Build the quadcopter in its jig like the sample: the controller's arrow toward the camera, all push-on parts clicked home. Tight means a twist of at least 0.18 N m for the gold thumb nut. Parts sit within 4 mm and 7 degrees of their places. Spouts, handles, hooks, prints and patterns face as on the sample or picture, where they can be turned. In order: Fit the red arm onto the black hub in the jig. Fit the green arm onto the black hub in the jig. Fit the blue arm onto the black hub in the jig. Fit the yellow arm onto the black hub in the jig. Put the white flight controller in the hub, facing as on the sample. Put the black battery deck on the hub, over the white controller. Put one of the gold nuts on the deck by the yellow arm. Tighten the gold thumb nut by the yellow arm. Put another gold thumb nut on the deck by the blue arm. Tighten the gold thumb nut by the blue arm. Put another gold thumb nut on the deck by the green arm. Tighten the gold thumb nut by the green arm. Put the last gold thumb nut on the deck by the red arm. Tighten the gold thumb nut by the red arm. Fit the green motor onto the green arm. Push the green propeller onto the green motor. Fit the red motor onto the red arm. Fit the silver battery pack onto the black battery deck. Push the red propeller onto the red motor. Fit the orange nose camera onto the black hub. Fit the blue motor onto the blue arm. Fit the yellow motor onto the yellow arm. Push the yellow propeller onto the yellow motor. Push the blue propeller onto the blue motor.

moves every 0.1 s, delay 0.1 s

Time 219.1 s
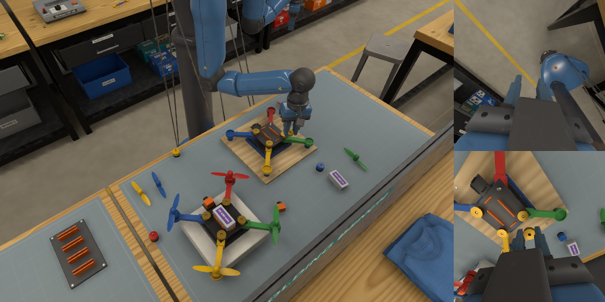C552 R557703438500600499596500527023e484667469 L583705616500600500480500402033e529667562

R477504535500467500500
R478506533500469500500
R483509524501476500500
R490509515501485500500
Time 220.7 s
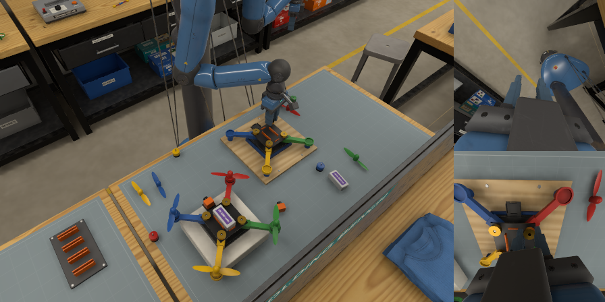C552 R545711455500600500565500576023e467664470 L583705616500600500480500402033e529667562

R500504500
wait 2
R500500500
hold
R500500500501508500504
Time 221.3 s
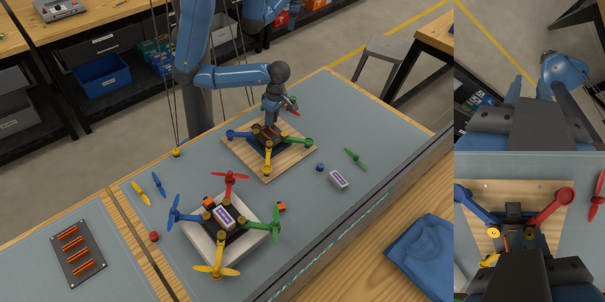C552 R545712455500600499565500576023e467664470 L583705616500600500480500402033e529667562

R500500500501528500500
R500500500500545500500
R500500500500551500500
R500500500500551500500
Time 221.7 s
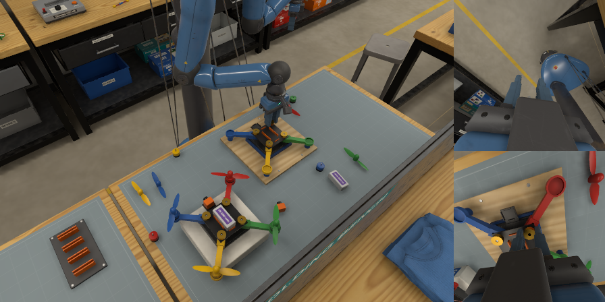C552 R545712455500600500593500537023e467664470 L583705616500600500480500402033e529667562

R500500500500551500500
R500500500500552500500
R500500500500552500500
R500500500500551500500
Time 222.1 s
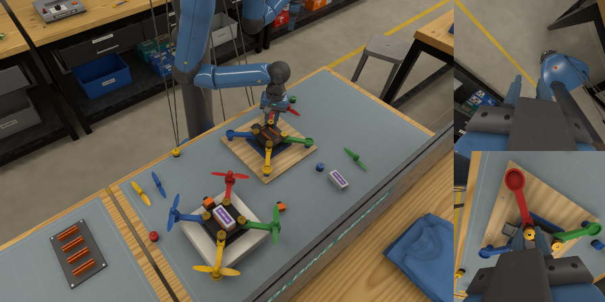C552 R545712455500600500591500459023e467664470 L583705617500600500480500402033e529667562

R500500500500551500500
R500500500500552500500
R500500500500552500500
R500500500500551500500
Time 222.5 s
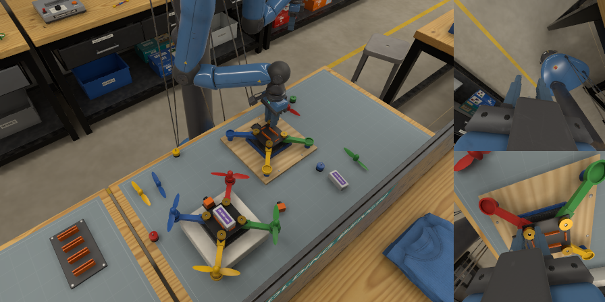C552 R545712455500600500535500406023e467664470 L583705617500600500480500402033e529667562

R500500500500551500500
R500500500500552500500
R500500500500552500500
R500500500500546500500
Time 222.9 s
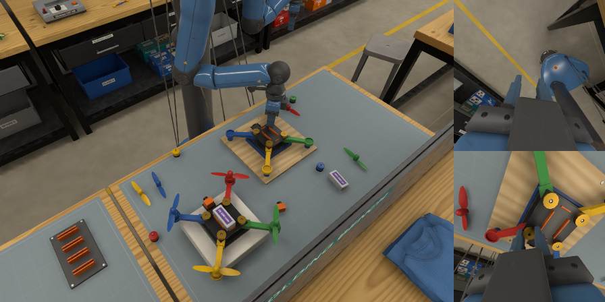C552 R545712455500600500458500409023e467664470 L583705617500600500480500402033e529667562

R500500500500532500500
R500500500500521500500
R500500500500518500500
R500500500500517500500
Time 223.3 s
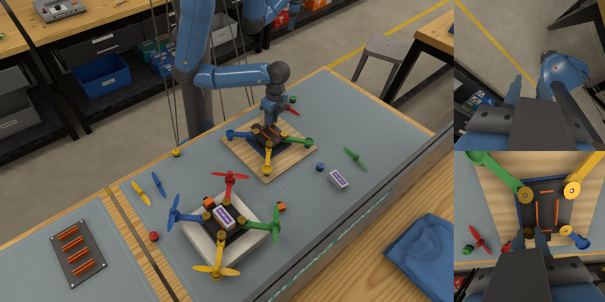C552 R545712455500600500422500437023e467664470 L583705617500600500480500402033e529667562

R500500500500517500500
R500500500500523500500
R500500500500536500500
R500500500500546500500
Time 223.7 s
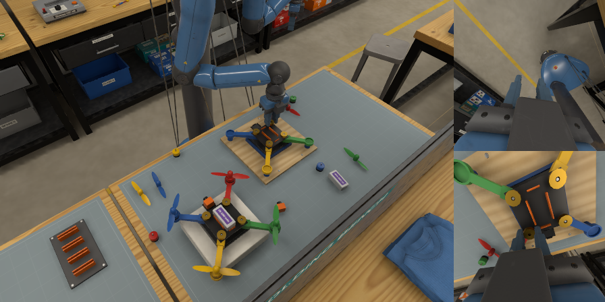C552 R545712455500600500405500468023e467664470 L583705616500600500480500402033e529667562

R500500500500550500500
R500500500500552500500
R500500500500552500500
R500500500500551500500
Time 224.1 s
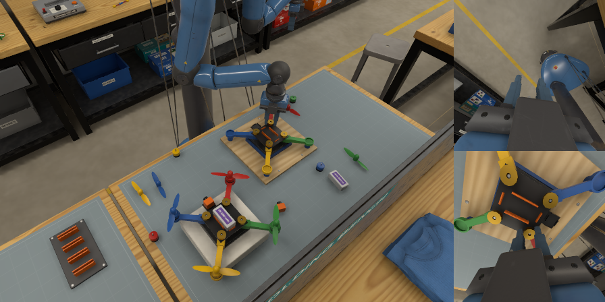C552 R545712455500600500410500543023e467664470 L583705616500600500480500402033e529667562

R500500500500551500500
R500500500500551500500
R500500500500552500500
R500500500500543500500
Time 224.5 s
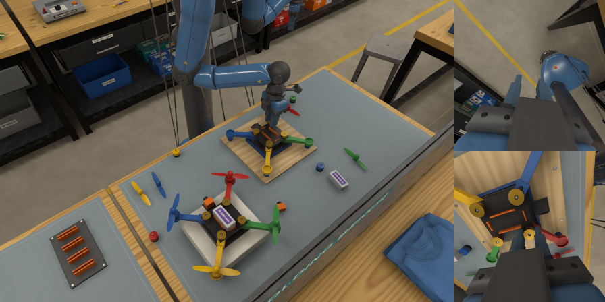C552 R545712455500600500466500594023e467664470 L583705616500600500480500402033e529667562

R500499500500523500500
R500499500500507500500
hold
hold
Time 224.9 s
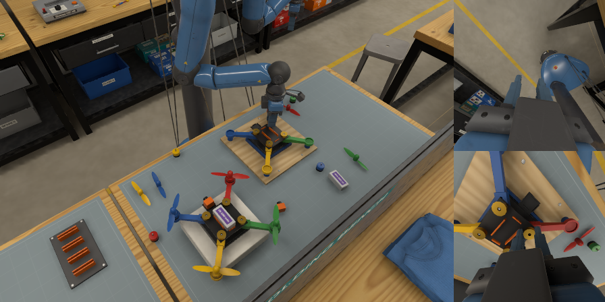C552 R545712455500600500496500600023e467664470 L583705616500600500480500402033e529667562

R500499500500500500510
hold
hold
hold
R500500500
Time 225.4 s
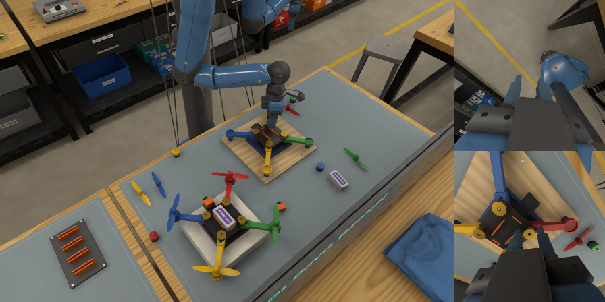C552 R545712455500600500497500600033e467664470 L583705617500600500480500402033e529667562

hold
R500500500500492500500
R500500500500471500500
R500500500500454500500
R500499500500448500500
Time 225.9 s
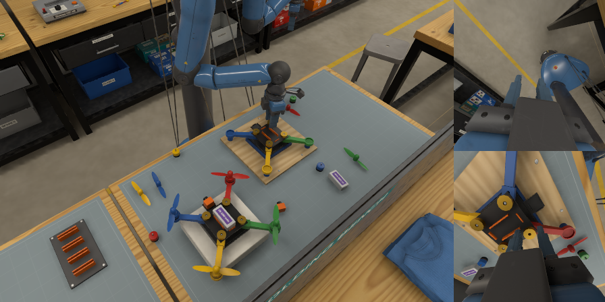C552 R545712455500600500458500591033e467664470 L583705616500600500480500402033e529667562

R499499500500448500500
R500499500500448500500
R500500500500448500500
R500500500500447500500
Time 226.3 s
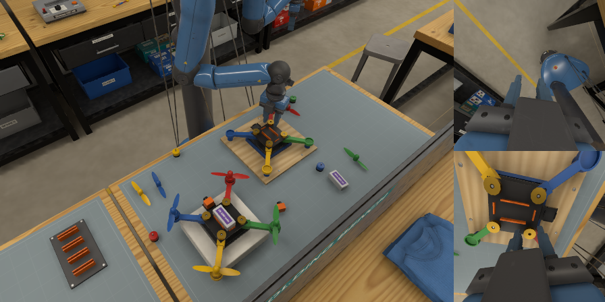C552 R545712455500600500406500533033e467664470 L583705616500600500480500402033e529667562

R500500500500447500500
R500500500500448500500
R500500500500448500500
R500500500500448500500
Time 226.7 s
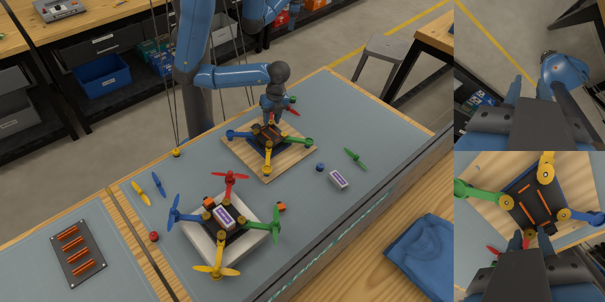C552 R545712455500600500411500455033e467664470 L583705616500600500480500402033e529667562

R500499500500448500500
R499499500500447500500
R500500500500447500500
R500500500500448500500
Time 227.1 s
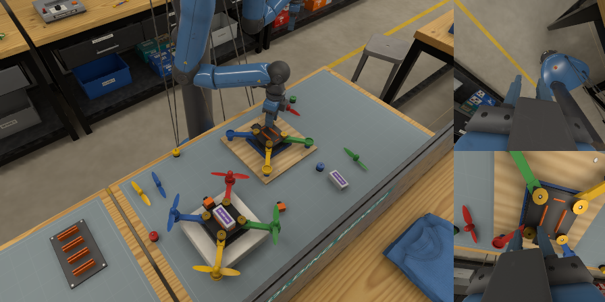C552 R545712455500600500471501404033e467664470 L583705616500600500480500402033e529667562

R500500500500448500500
R500500500499448500500
R500500500499448500500
R500500500500447500500
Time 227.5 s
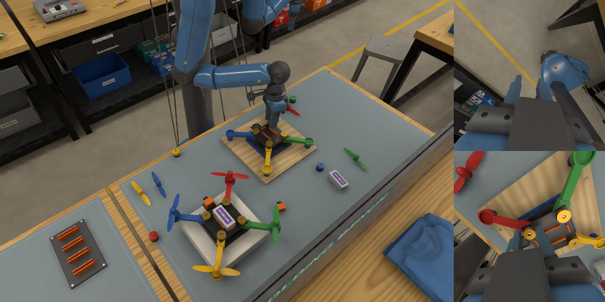C552 R545712455500600500549500413033e467664470 L583705616500600500480500402033e529667562

R500500500500447500500
R500499500500448500500
R500499500500448500500
R500500500500448500500
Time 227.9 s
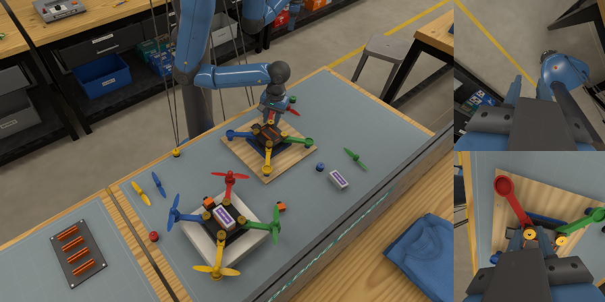C552 R545711455500600500597500475033e467664470 L583705616500600500480500402033e529667562

R500500500500448500500
R500500500500448500500
R500500500500456500500
R500500500500476500500
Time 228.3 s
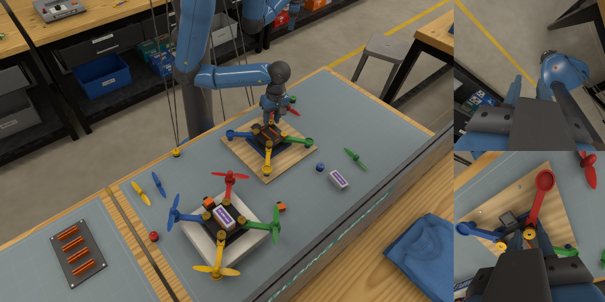C552 R545712455500600500588500548033e468664470 L583705616500600500480500402033e529667562

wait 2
R500499500500500500484
hold
R500500500
hold
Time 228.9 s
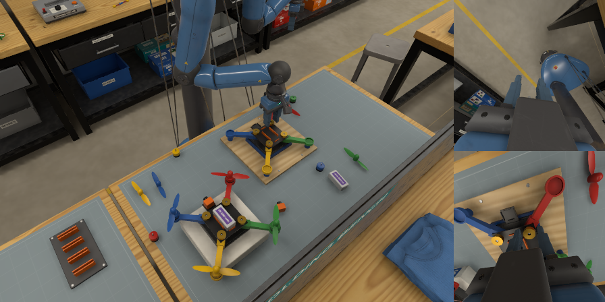C552 R545711455500600500585500553033e468664470 L583705616500600500480500402033e529667562

hold
R500500500
R500500500500502500500
R500500500499518500500
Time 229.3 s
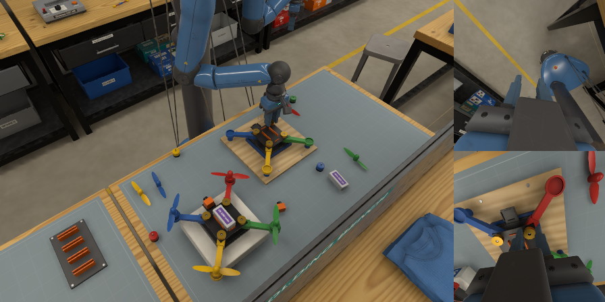C552 R545712455500600500585500553025e468664470 L583705616500600500480500402033e529667562

R500500500499539500490
R500500500500550500500
R500500500500552500500
R500500500500552500500
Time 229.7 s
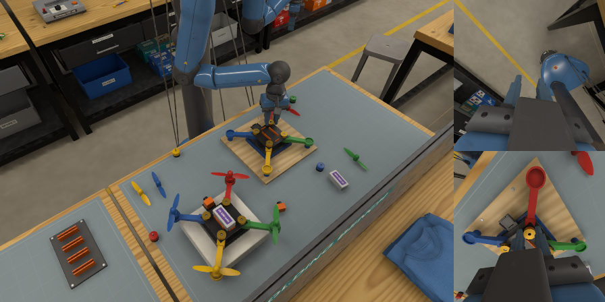C552 R545712455500600500600500496024e467664470 L583705616500600500480500402033e529667562

R500500500500553500500
R500500500500553500500
R500500500500552500500
R500500500500552500500
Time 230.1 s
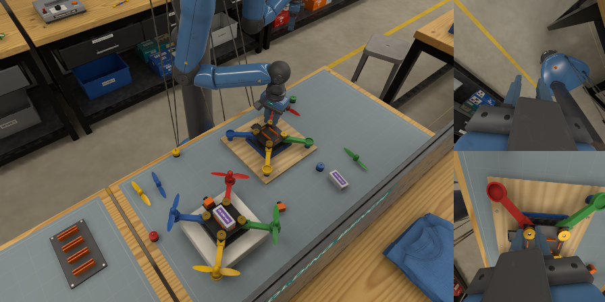C552 R545712455500600500566500425024e467664470 L583705617500600500480500402033e529667562

R500500500500553500500
R500500500500553500500
R500500500500552500500
R500500500500552500500
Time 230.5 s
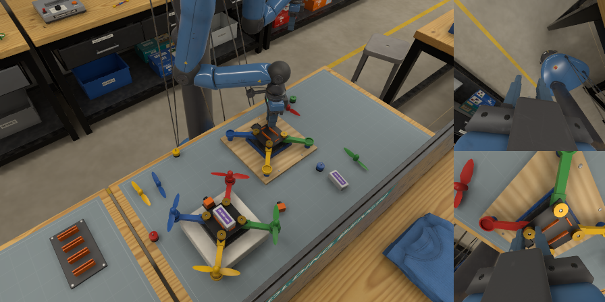C552 R545712455500600500492500400024e467664470 L583705617500600500480500402033e529667562

R500500500500553500500
R500500500500553500500
R500500500500552500500
R500500500500552500500
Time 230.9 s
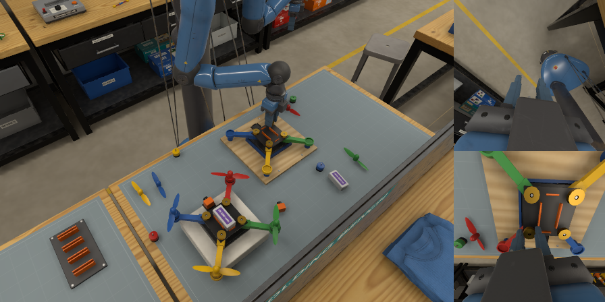C552 R545712455500600500423500437024e467664470 L583705617500600500480500402033e529667562

R500500500500552500500
R500500500500553500500
R500500500500553500500
R500500500500552500500
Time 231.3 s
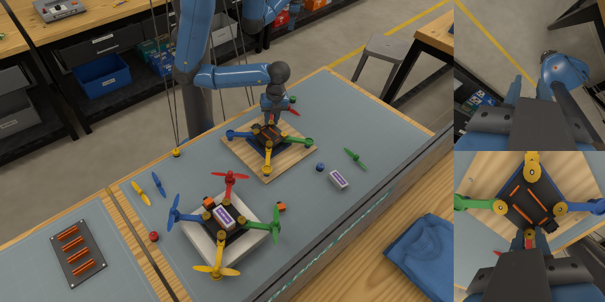C552 R545712455500600500401500512024e467664470 L583705617500600500480500402033e529667562

R500500500500552500500
R500500500500553500500
R500500500500553500500
R500500500500552500500
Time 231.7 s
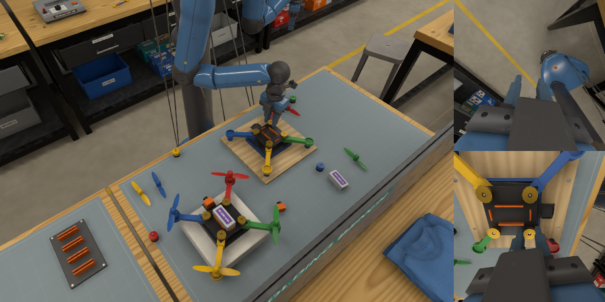C552 R545712455500600500440500580024e467664470 L583705616500600500480500402033e529667562

R500500500500551500500
R500500500500534500500
R500500500500513500500
hold
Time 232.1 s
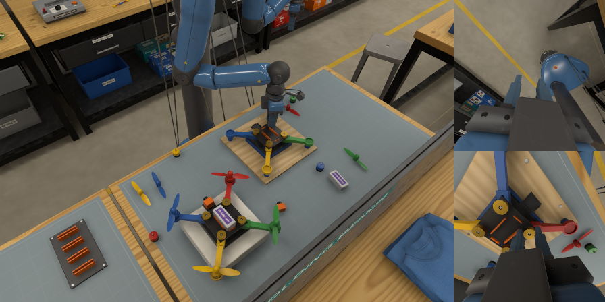C552 R545712455500600500496500600024e467664470 L583705616500600500480500402033e529667562

hold
R500500500500500500510
R500500500500500500509
hold
hold
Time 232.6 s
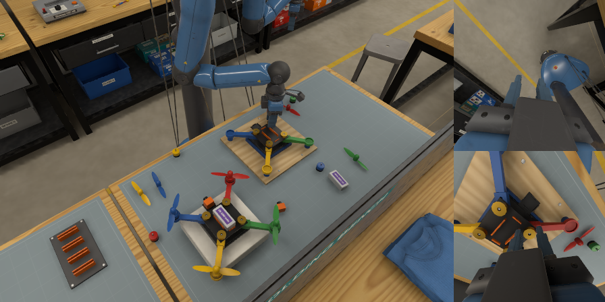C552 R545712455500600500496500600034e467664470 L583705616500600500480500402033e529667562

R500499500500492500500
R500499500500471500500
R500500500500454500500
R500500500500449500500
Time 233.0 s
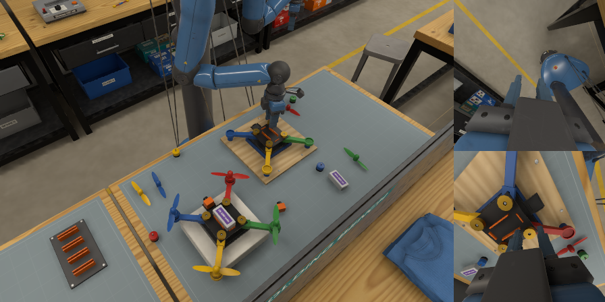C552 R545712455500600500458500591033e467664470 L583705616500600500480500402033e529667562

R500499500500448500500
R500499500500447500500
R500500500500448500500
R500500500500448500500
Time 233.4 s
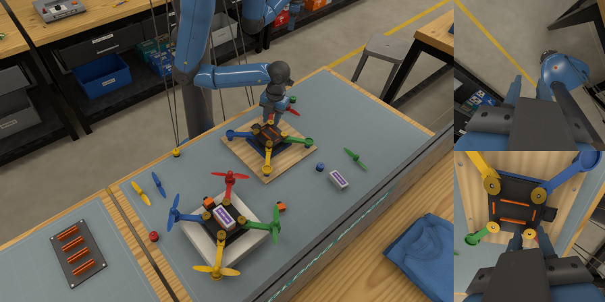C552 R545712455500600500406500533033e467664470 L583705616500600500480500402033e529667562

R500500500500447500500
R500500500500447500500
R500500500500448500500
R500500500500448500500
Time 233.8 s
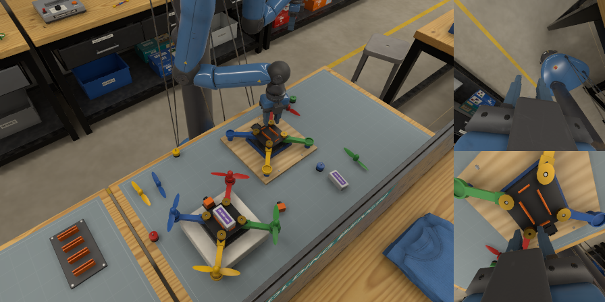C552 R545712455500600500411500455033e467664470 L583705616500600500480500402033e529667562

R500499500500448500500
R499499500500448500500
R500500500500447500500
R500500500500447500500
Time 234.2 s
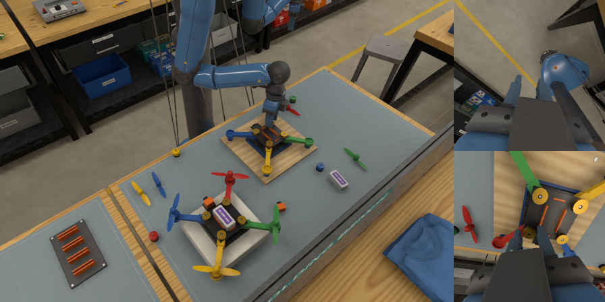C552 R545712455500600500471500404033e467664470 L583705616500600500480500402033e529667562

R500500500499448500500
R500500499499448500500
R500500500500448500500
R500500500500448500500
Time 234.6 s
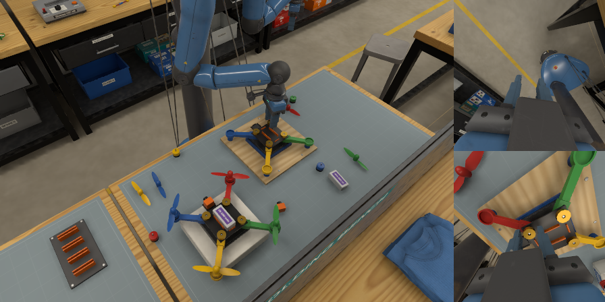C552 R545712455500600500549500413033e467664470 L583705616500600500480500402033e529667562

R500500500500447500500
R500500500500447500500
R500499500500447500500
R500499500500448500500
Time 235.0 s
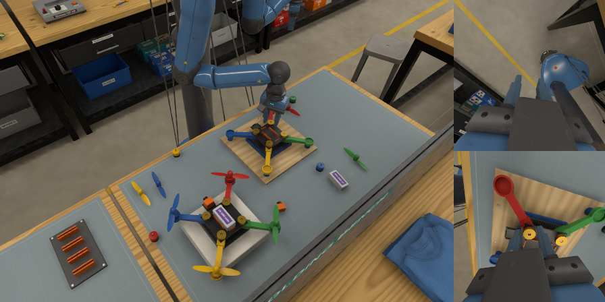C552 R545712455500600500597500475033e467664470 L583705616500600500480500402033e529667562

R500500500500448500500
R500500500500448500500
R500500500500456500500
R500500500500476500500
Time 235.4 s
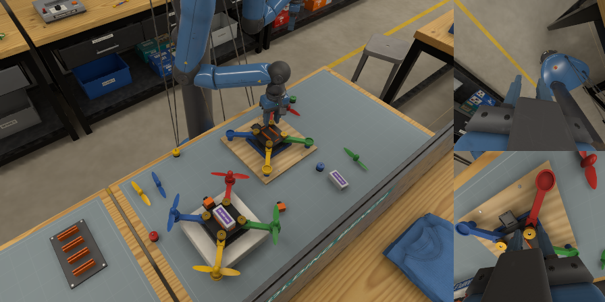C552 R545712455500600500588500548033e467664470 L583705616500600500480500402033e529667562

hold
hold
R500499500500500499484
hold
